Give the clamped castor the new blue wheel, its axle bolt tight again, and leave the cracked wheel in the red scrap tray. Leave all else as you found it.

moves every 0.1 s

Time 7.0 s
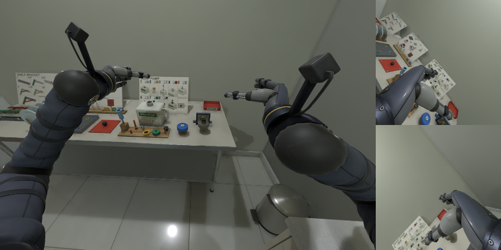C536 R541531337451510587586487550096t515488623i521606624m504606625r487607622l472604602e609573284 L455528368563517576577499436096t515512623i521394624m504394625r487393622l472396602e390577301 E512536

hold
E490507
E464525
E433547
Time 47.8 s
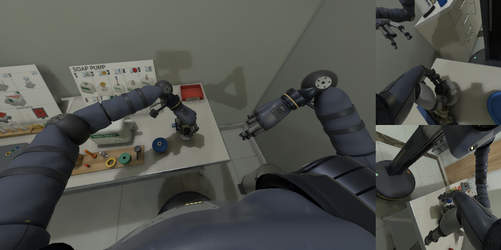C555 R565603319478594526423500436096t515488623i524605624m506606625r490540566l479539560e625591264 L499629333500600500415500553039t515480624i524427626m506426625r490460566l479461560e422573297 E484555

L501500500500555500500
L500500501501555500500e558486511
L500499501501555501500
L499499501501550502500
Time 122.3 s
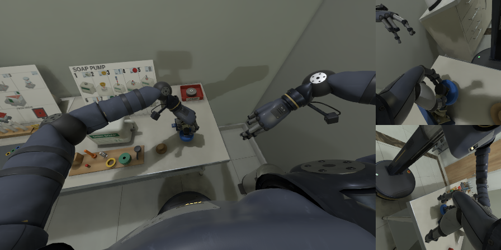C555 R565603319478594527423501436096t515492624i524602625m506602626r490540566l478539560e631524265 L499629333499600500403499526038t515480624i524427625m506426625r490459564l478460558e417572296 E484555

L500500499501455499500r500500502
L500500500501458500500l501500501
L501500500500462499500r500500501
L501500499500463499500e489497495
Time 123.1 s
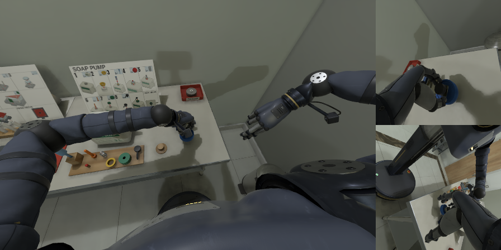C555 R565603319478594527423501436096t515492624i524602625m506602626r490540566l478539560e631524265 L499629333500600499441499420038t515480624i524427625m506427625r490460566l479461560e406573290 E484555

L501499501501449500500
L501500501501446501500
L500500500500445501500e546520510
L500500500500445501500
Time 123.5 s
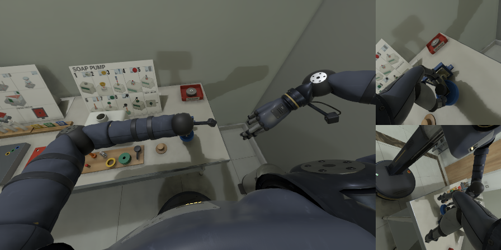C555 R565603319478594527423501436096t515492624i524602625m506602626r490540566l478539560e631524265 L499628333501600500517500401038t515480624i524427625m506427625r490460566l479461560e420583293 E484555

L500500500500445501500e552509509
L501501499499445501500e550491513
L501500499499446501500e546467519
L500499499499454502500e537458518
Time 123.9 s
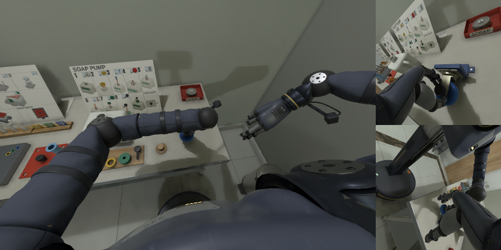C555 R565603318478594527423501436096t515492624i524602625m506602626r490540566l478539560e631524265 L499629333501600501582500443038t515480624i524427625m506427625r490460566l479461560e440579299 E484555

L499499500499466502500e528465512
L499499499499480501500
hold
hold
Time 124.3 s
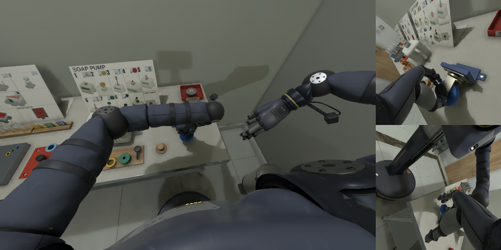C555 R565603318478594527423501436096t515492624i524602625m506602626r490540566l478539560e631524265 L499629333500600500594500465038t515480624i524427625m506427625r490460566l479461560e447571301 E484555

hold
hold
hold
hold
L500501500
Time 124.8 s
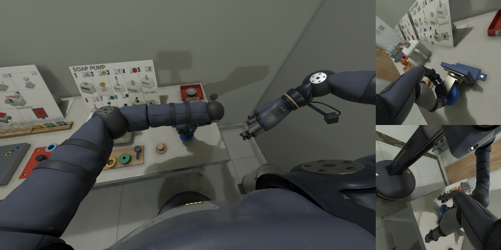C555 R565603319478594527423501436096t515492624i524602625m506602626r490540566l478539560e631524265 L499629333500600500593500465038t515480624i524427625m506427625r490460566l479461560e447571301 E484555

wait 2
Li500501500m500501500
Lt500496500i500504500m500504500
L500500500500501500500m500504500
L500500500500502500500i500504500m500504500e499495501
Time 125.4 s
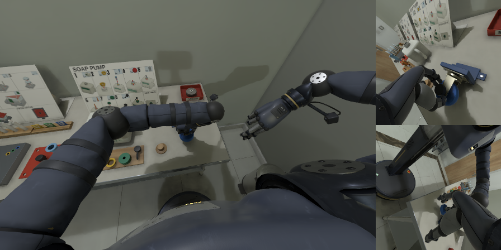C555 R565603319478594527423501436096t515492624i524602625m506602626r490540566l478539560e631524265 L499629333500600500593500464032t515477624i524430625m506430625r490460566l479461560e448571301 E484555

L500499500500503500500t500497500i500504500m500504500
L500499500500506500500i500504500m500504500
L499500499500516500500i500504500m500504500
L499500499500528499500t500502500i500504500m500499500e479504499
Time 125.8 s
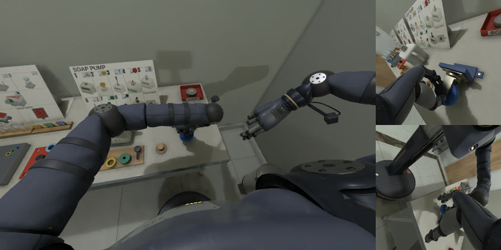C555 R565603318478594527423500436096t515492624i524602625m506602626r490540566l478539560e631524265 L499629333499600500588500452027t515476624i524433625m506434625r490460566l479461560e445569302 E484555

L500500500500541499500t500497500i499501500m500501500e467516494
L500501500500550500500t500490498i499504498m500504498r500500498l500500498e460515492
L500500500500553500500t501484496i499507497m500508497r500500497e455503492
L500500499500554500500t500485496i499508498l500500497
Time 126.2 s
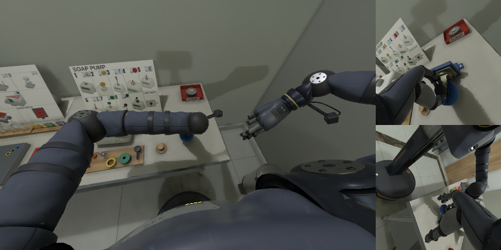C555 R565603318478594527423500436096t515492624i524602625m506602626r490540566l478539560e631524265 L499629333499600500537500407025t516474624i524434625m506434625r490460564l479460558e429573299 E484555

L499500500500554499500t500485496m500508497r500500497
L499500500500554499500r500500497l501500498
L499500500500554499500l501499498
L499500499499552500500i499508498r500500497l501499498e472475492
